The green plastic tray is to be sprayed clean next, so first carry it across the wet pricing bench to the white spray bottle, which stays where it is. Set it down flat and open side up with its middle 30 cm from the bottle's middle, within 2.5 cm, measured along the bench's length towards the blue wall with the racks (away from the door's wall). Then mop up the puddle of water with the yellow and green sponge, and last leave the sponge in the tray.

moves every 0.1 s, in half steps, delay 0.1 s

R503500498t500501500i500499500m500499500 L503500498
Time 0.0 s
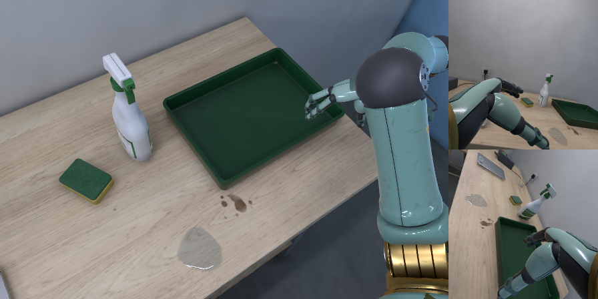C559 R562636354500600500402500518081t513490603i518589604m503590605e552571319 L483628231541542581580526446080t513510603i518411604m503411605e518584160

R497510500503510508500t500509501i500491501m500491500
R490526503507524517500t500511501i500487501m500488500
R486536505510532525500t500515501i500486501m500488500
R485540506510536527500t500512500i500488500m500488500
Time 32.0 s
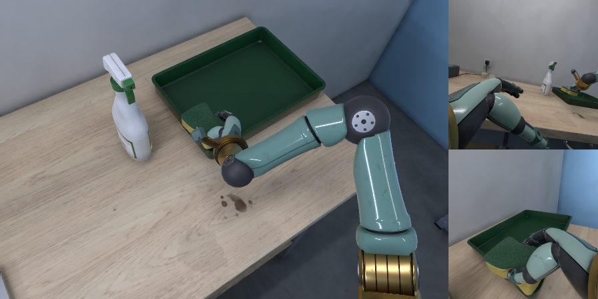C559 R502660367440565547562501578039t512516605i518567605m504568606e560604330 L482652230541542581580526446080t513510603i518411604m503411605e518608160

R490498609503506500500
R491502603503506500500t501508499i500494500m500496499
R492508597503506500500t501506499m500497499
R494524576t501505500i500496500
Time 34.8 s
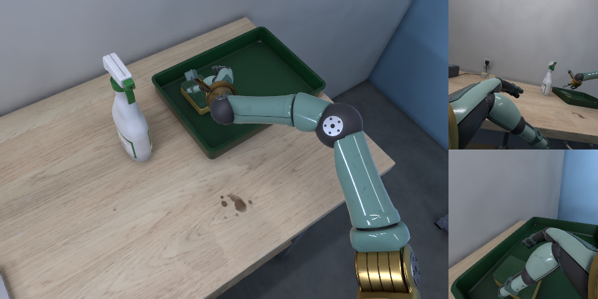C559 R499658397443564551567500574080t512492604i518583606m504586605e555613333 L483652230541542581580526446080t513510603i518411604m503411605e518608159

R516438471
R512456479
R508474487
hold
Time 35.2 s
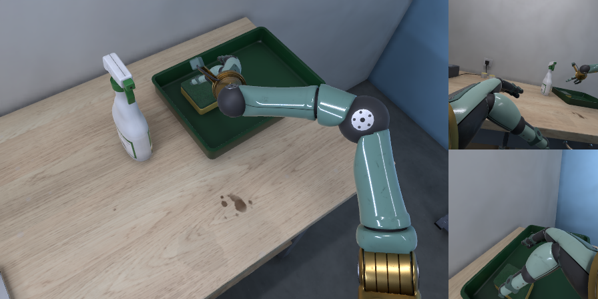C559 R502646392443564551567500574079t513493604i518583606m504586605e561606332 L483652230541542581580526446080t513510603i518411604m503411605e518608160

hold
hold
hold
hold
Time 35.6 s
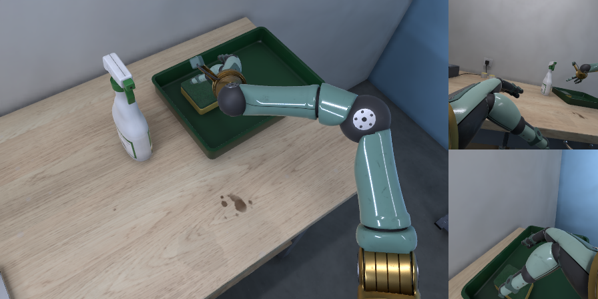C559 R502646392443564551567500574079t513493604i518583606m504586605e562606331 L482652231541542581580526446080t513510603i518411604m503411605e518608160

hold
R501496494
hold
hold
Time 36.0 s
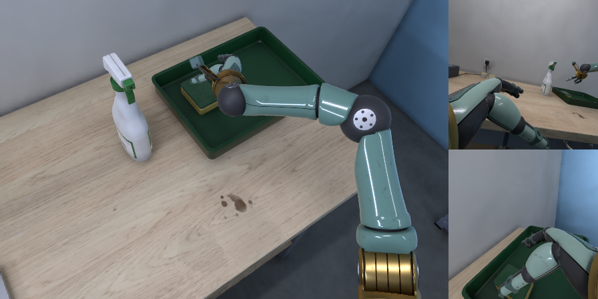C559 R502645392443564551567500574079t513493604i518583606m504586605e561606331 L483652231541542581580526446080t513510603i518411604m503411605e518608159

R502500496
hold
hold
hold
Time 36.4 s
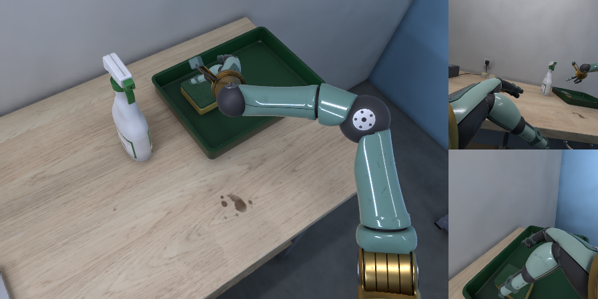C559 R502645392443564551567500574079t513493604i518583606m504586605e561606331 L482652231541542581580526446080t513510603i518411604m503411605e518608159

hold
hold
hold
hold
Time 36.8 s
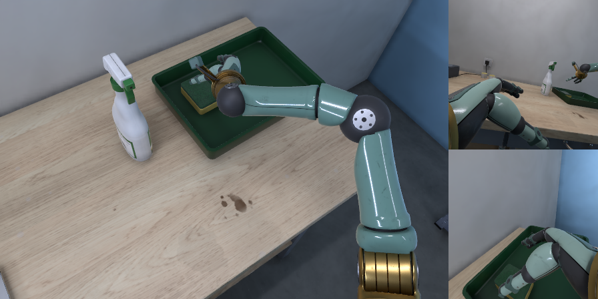C559 R502645392443564551567500574079t513493604i518583606m504586605e561606331 L483652231541542581580526446080t513510603i518411604m503411605e518608159

hold
hold
hold
hold
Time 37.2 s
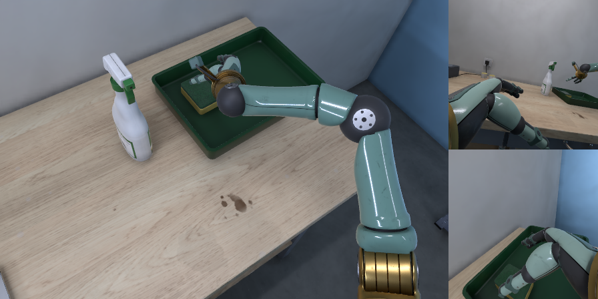C559 R502645392443564551567500574079t513493604i518583606m504586605e561606331 L483652231541542581580526446080t513510603i518411604m503411605e518608159

hold
hold
hold
hold
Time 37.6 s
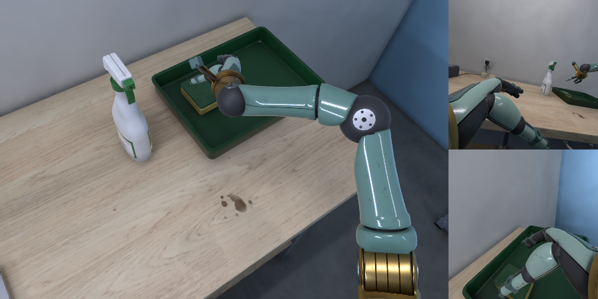C559 R502645392443564551567500574079t513493604i518583606m504586605e561606331 L483652231541542581580526446080t513510603i518411604m503411605e518608159

done
